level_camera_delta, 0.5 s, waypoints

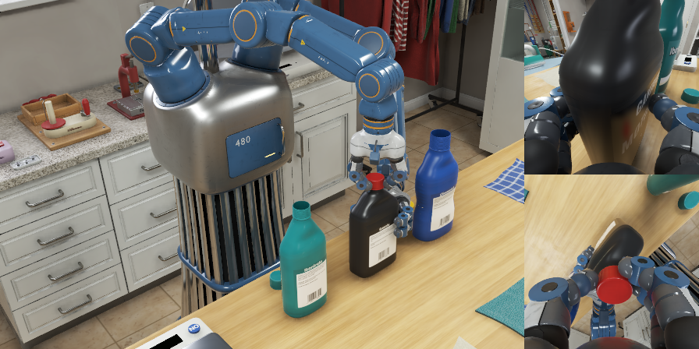R 194 641 1086, 0 100 0, -96 0 28, 27, tips 0 -26 115, 19 16 114, -8 31 117. L 213 762 1105, -29 9 -95, -96 0 29, 65, tips 0 51 115, 16 -36 118, -15 -37 118. Camera 1765, -3 49 87, 100 7 0

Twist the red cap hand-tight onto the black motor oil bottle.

R502504502500501500520t500493501i497520504m495507500 L498501496500498500518t500506501i500488500m500488500
